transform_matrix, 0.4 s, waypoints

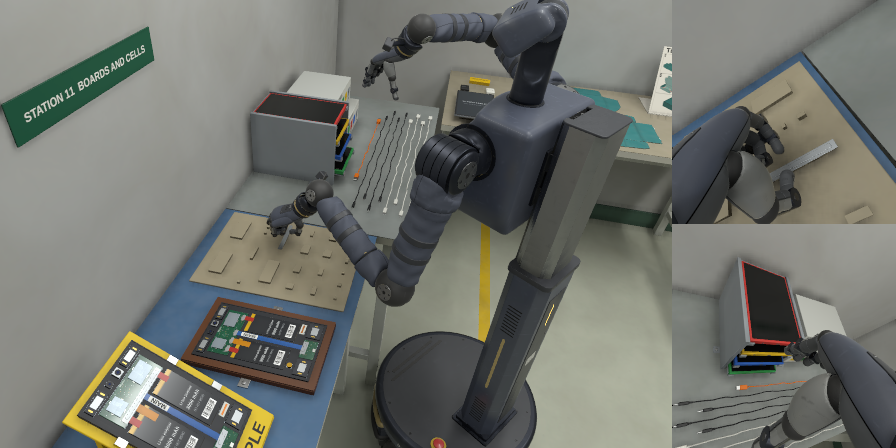R 505 -38 378, 0 0 -100, 100 0 0, 96, tips 15 -12 123, 21 106 124, 4 106 125, -13 107 122, -28 104 102. L 495 322 29, 9 -10 -99, -82 -57 -1, 10, tips 17 -29 107, 17 -65 108, 6 -44 74, -10 -40 66, -22 -39 59. Base. Camera -428 1020 957, 57 -55 -61, -67 -74 5
right matrix: 0.000 1.000 0.000 0.505 1.000 0.000 0.000 -0.038 0.000 0.000 -1.000 0.378; gripper: 0.096; thumb: 0.015 -0.012 0.123; index: 0.021 0.106 0.124; middle: 0.004 0.106 0.125; ring: -0.013 0.107 0.122; little: -0.028 0.104 0.102
left matrix: 0.564 -0.821 0.087 0.495 -0.815 -0.571 -0.102 0.322 0.134 -0.013 -0.991 0.029; gripper: 0.010; thumb: 0.017 -0.029 0.107; index: 0.017 -0.065 0.108; middle: 0.006 -0.044 0.074; ring: -0.010 -0.040 0.066; little: -0.022 -0.039 0.059
base: 0.000 0.000 0.000

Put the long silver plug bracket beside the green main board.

right matrix: 0.000 1.000 0.000 0.504 1.000 0.000 0.000 -0.038 0.000 0.000 -1.000 0.378
left matrix: 0.565 -0.820 0.093 0.498 -0.814 -0.572 -0.103 0.320 0.138 -0.017 -0.990 0.026; thumb: 0.017 -0.030 0.106; little: -0.021 -0.039 0.059
